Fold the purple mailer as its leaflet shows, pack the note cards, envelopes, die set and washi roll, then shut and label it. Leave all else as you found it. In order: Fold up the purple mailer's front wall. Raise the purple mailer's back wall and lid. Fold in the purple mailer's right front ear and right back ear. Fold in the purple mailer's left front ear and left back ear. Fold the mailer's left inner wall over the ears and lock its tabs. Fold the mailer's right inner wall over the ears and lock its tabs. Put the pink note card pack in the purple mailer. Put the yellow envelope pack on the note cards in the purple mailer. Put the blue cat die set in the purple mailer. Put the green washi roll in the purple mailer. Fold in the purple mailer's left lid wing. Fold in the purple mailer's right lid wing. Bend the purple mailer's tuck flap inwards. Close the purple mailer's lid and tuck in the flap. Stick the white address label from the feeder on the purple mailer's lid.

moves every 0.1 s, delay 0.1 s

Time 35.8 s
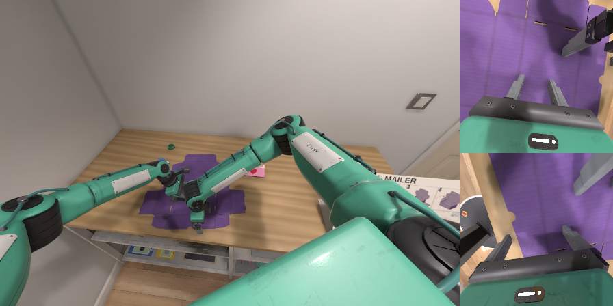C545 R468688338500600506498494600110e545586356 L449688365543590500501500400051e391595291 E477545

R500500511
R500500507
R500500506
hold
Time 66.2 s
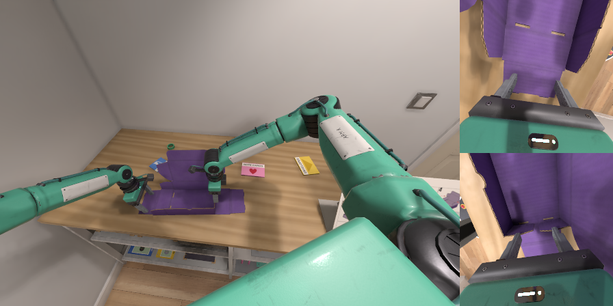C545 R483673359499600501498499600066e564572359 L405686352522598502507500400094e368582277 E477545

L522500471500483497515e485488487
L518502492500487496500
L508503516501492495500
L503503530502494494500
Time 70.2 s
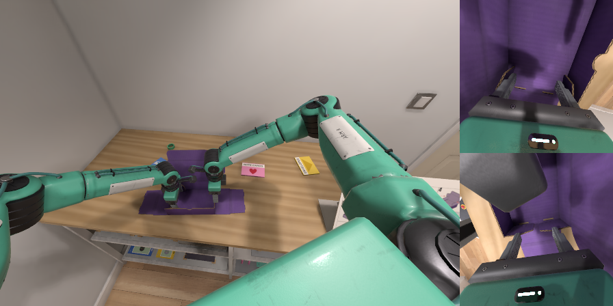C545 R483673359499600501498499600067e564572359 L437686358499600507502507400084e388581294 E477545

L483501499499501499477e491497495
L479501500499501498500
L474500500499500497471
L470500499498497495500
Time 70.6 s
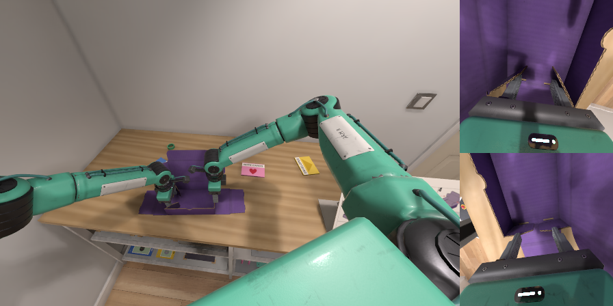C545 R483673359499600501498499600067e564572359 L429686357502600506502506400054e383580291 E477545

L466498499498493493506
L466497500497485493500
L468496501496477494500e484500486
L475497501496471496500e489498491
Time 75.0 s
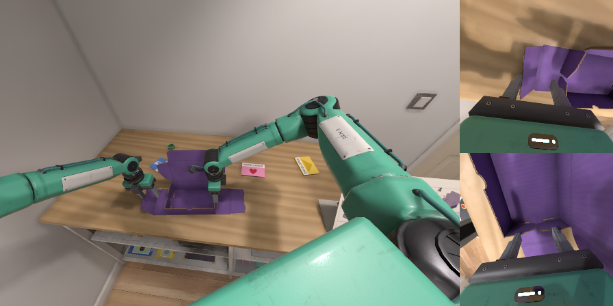C544 R483673359499600500498500600067e564572359 L407677357518598500598482502060e370577281 E477545

L484509502500500477500
L485509502500500477500
L488511501500500479500
L493511501500500484500
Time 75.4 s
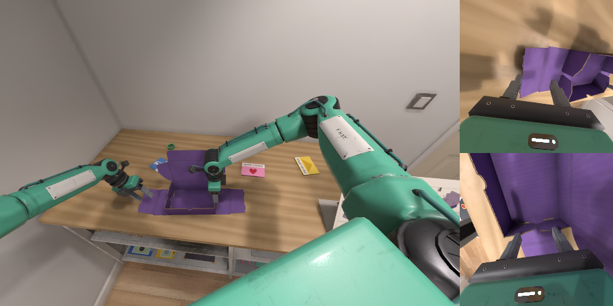C545 R483673359499600500498500600067e564572359 L401681357548587500587452502060e369591274 E477545

L498508501501500489500
L500504501501500494500
L500502501
hold
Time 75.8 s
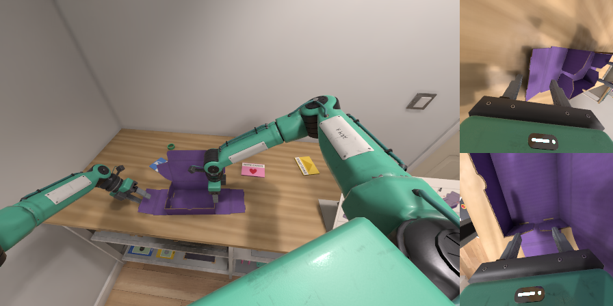C545 R483673359499600500498499600066e564572359 L400683357558582501582442501060e371596274 E477545

hold
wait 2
L501501502
L501502504
hold
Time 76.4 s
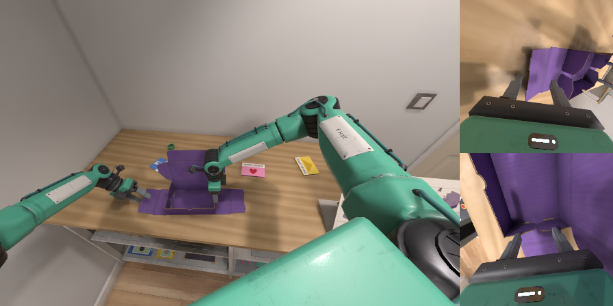C545 R483673359499600500498499600066e564572359 L400683357558582501582442501060e371596274 E477545

hold
hold
L504500501499500496500
L510499501499500492500
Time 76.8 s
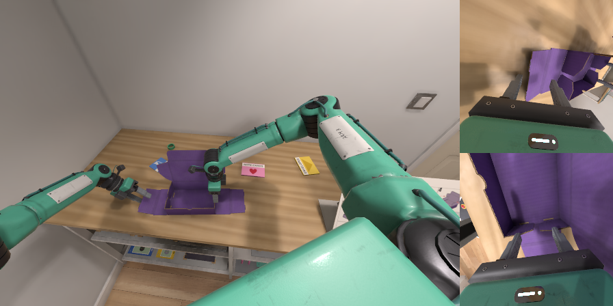C545 R483673359499600500498500600066e564572359 L401683358559581501581441502060e372597275 E477545

L518498500500500488500e506509502
L523498500501500487500
L526498500501500491500
L528499501
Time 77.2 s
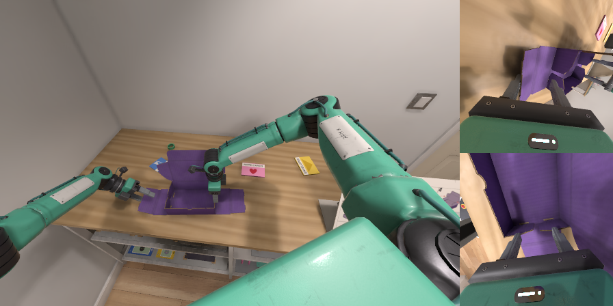C545 R483673359499600500498500600066e564572359 L409682357571570502570429501060e374601274 E477545

L525496501501500502500
L521491501503500506500
L518487501504500511500
L519484500504500515500
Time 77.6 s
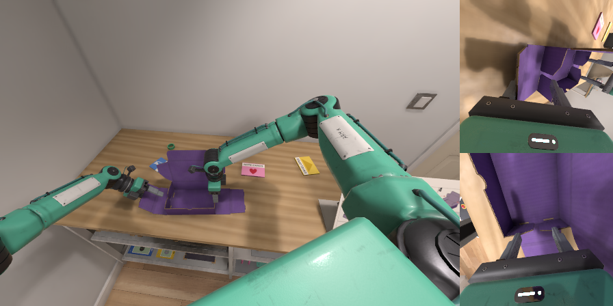C545 R483673359499600500498500600066e564572359 L419678357563578505578437498060e370596273 E477545

L522482500504499518500e490462508
L523482500503498519500e496456514
L523481501502498518500
L523480502501499516500
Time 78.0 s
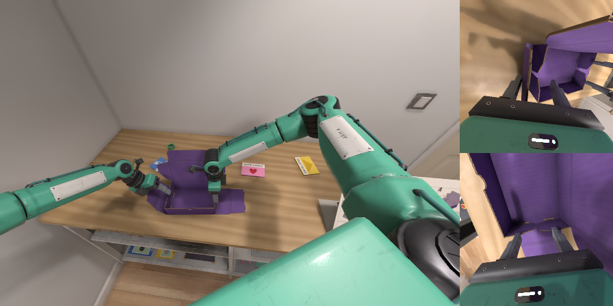C545 R483673359499600500498500600066e564572359 L428670357540591510592460498060e368579278 E477545

L525483502500499514500
L527489502500499511500
L527500502500499509500
L524510502502499507490
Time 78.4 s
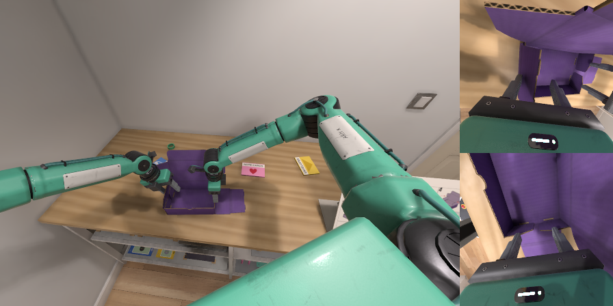C545 R483673359499600500498500600066e564572359 L438667358524596511597476499060e375569286 E477545

L516520504508499506500e517496514
L509526506513499505476e512500509
L499528509517498506500e502513500
L494527510518498507478e497523495
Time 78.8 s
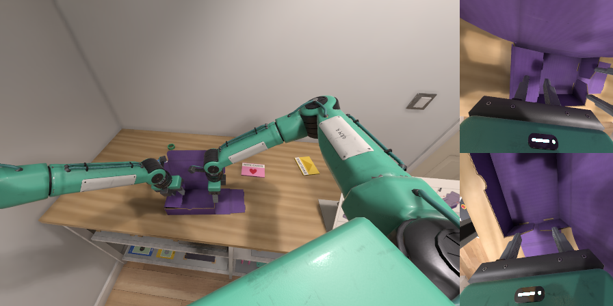C544 R483673359499600500498500600067e564572359 L441675360516595528599484498030e380569290 E477545

L492525511517497508500
L494523510516496508490
L493520509513495509500
L492516508510494510500
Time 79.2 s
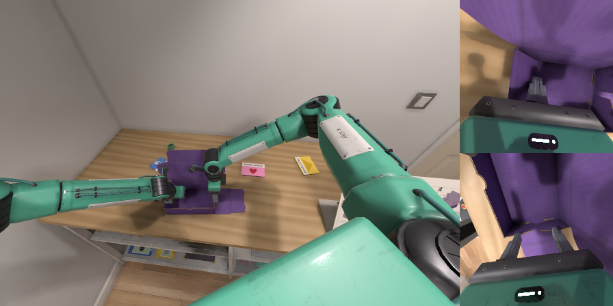C545 R483673359499600500498500600066e564572359 L438684363500587550600499501000e380580289 E477545

L489509506505494510500
L486504503502495508500
L484500502501497505500
L483500502501498504500e497495499
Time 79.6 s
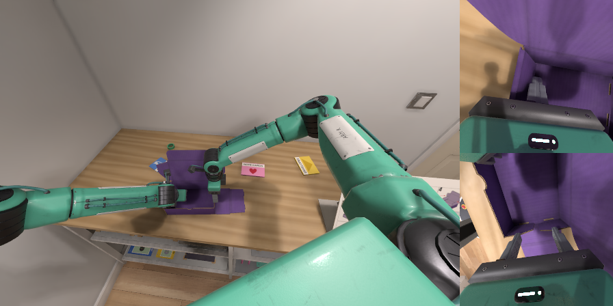C545 R482673359498600500498500600066e563572359 L435685364491584553600507506000e381584289 E477545

L481500502501498503500
L481500502502498503500
L485500503505499501500
L489499505510500500500
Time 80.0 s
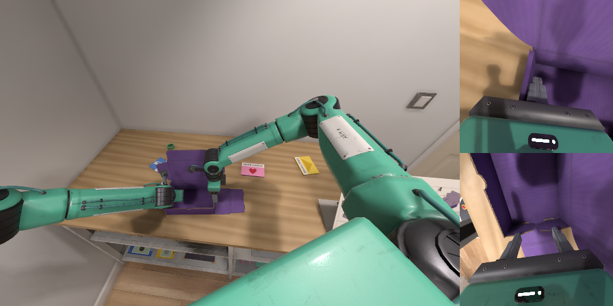C545 R482673359498600500498500600067e563572359 L431685364489582556599508507000e380583287 E477545

L489499506512500499500
L489501506512500499500
L489504506511500500500
L491507505509500500500
